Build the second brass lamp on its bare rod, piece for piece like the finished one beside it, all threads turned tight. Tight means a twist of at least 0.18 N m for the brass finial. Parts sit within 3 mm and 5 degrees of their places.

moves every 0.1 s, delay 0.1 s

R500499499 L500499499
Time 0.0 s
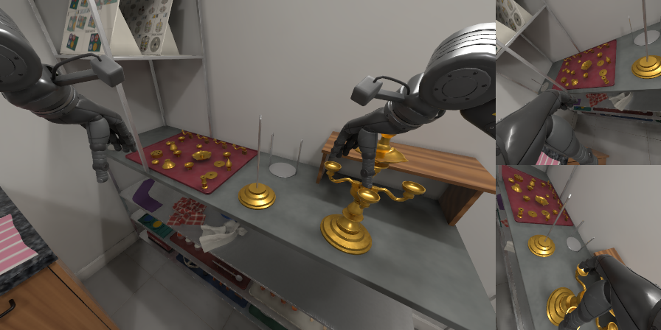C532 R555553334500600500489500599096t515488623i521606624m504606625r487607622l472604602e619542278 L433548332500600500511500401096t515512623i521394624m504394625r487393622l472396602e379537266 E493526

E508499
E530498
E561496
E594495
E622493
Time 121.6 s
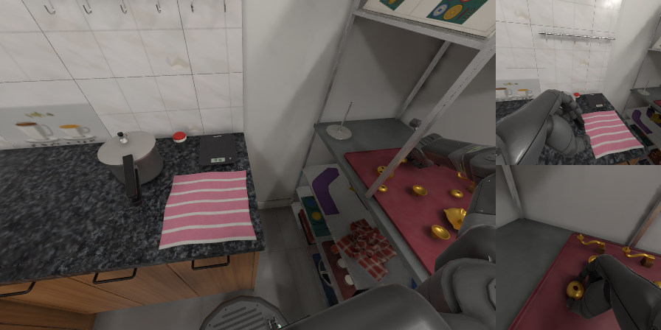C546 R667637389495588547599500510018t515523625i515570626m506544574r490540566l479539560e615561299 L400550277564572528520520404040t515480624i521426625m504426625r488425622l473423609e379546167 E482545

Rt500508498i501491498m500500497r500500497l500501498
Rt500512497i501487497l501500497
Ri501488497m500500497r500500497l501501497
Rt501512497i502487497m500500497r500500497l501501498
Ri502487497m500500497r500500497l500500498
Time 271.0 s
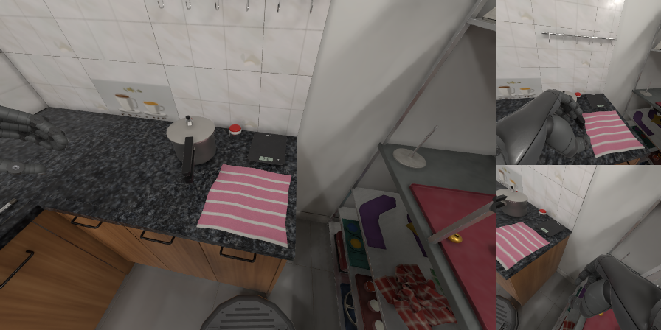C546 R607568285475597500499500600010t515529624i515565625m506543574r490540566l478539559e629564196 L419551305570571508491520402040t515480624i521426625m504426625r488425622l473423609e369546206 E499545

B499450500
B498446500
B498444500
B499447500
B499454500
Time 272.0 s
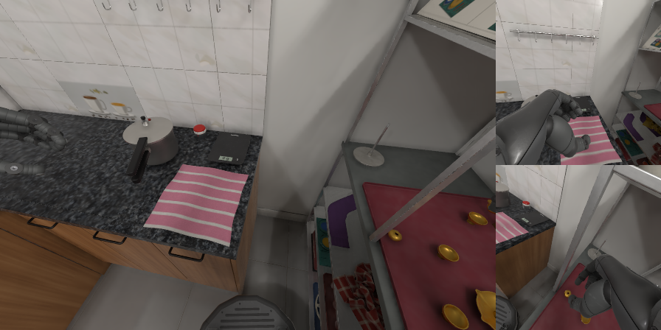C546 R605568285474596500499500600010t515529624i515565625m506543574r490540566l478539559e626564197 L417550305569572508491520402040t515480624i521426625m504426625r488425622l473423609e365546205 E499545

hold
hold
hold
hold
hold
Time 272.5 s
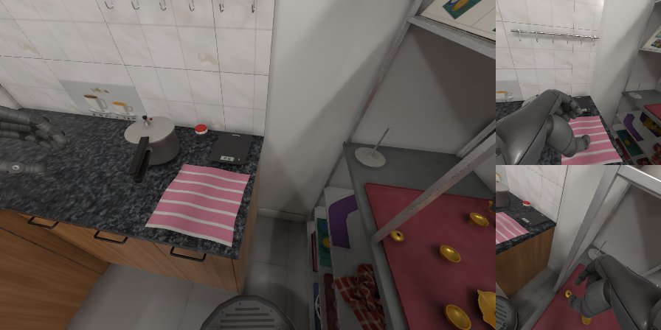C546 R606569285474596500499500600010t515529624i515565625m506543574r490540566l478539559e626564197 L418550305569572508491520402040t515480624i521426625m504426625r488425622l473423609e366546206 E499545

hold
E498499
E482495
E453488
E419479
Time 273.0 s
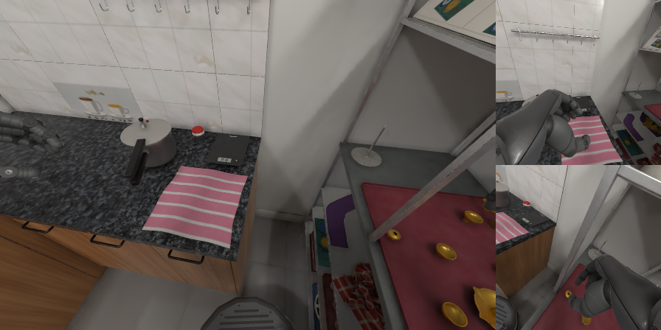C545 R602569292474597498492500600010t515529624i515565625m506543574r490540566l478539559e628565205 L413551299569572513498520402040t515480624i521426625m504426625r488425622l473423609e368546196 E495544

E391472
E376468
E379469
E397473
E430482
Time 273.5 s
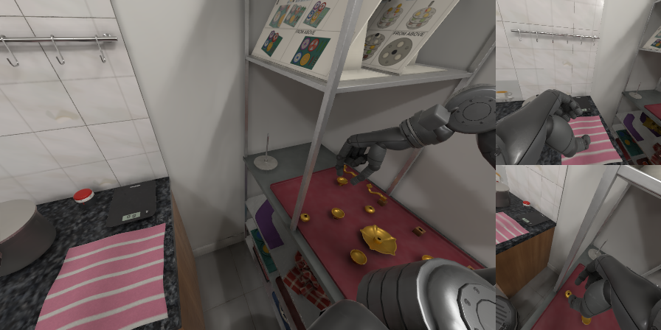C536 R547572338480597484437500577010t515529624i515565625m506543574r490540566l478539559e619568282 L389554236549572550554520418040t515480624i521426625m504426625r488425622l473423609e410550126 E461535

hold
hold
hold
hold
hold
hold
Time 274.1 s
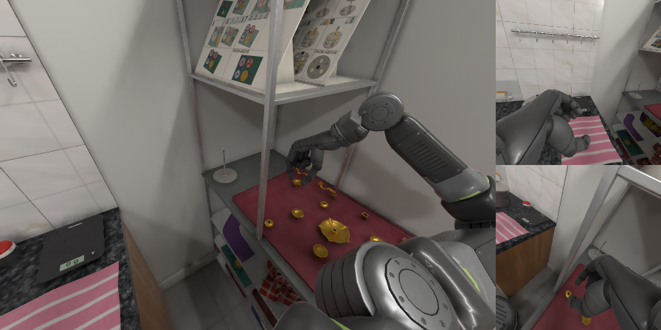C534 R533573343482597481427500569010t515529624i515565625m506543574r490540566l478539559e611569297 L389555222542572556564520426040t515480624i521426625m504426625r488425622l473423609e424551115 E453533

R500500501i500501500
R504500502500502499500
R509501504500504497500
R518503507499508495500
R526504510499511493500
R534505512499514491500
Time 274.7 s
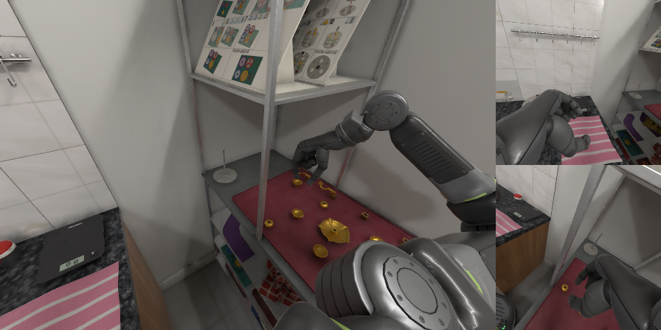C534 R541574346486597482435505576011t515529624i516565625m506543574r490540566l478539559e612568293 L389555222542572556564520426040t515480624i521426625m504426625r488425622l473423609e424551115 E453533

R537506513500515490500e503497487
R539506514499516489500
R539506514499516489500
R539506514499516489500
R538506514500516489500
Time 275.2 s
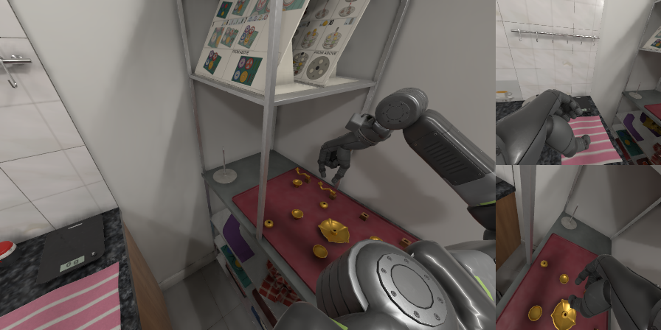C534 R562578353499598482462516591011t515529624i516566625m506543574r490540566l478539559e614565287 L388556222542572556564520426040t515480624i521426625m504426625r488425622l473423609e423551115 E453533

R538506514500516489500e502494492
R538506514499516489500
R538507515499516489500
R539506515500516489500
R539507514500516489500
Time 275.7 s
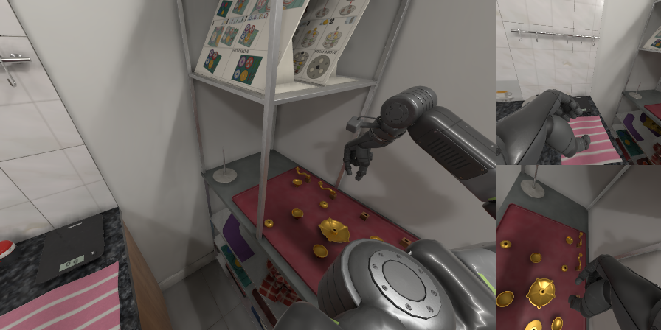C534 R584581360513597479494522597011t515529624i516566625m506543574r490540566l478539559e614559284 L389555222542572556564520426040t515480624i521426625m504426625r488425622l473423609e423551115 E453533

R537507514499515489500e500492501
R533508516499515489500e499493506
R528510518500516489500e498493510
R522512520500516489500
R515514521499516489500
